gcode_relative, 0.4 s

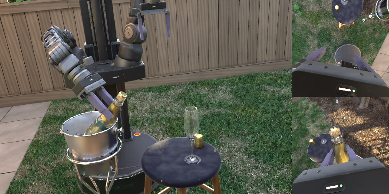R 789 28 868, 36 55 -75, 86 -50 4, 45. L 384 258 1047, 0 0 -100, 0 -100 0, 110. Camera 1634 46 1229, -93 11 -35, 15 99 -9

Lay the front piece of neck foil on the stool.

T1 G91 G1 X1.4 Y1.9 Z2.5 A0.0 B0.0 C0.0 S43.6
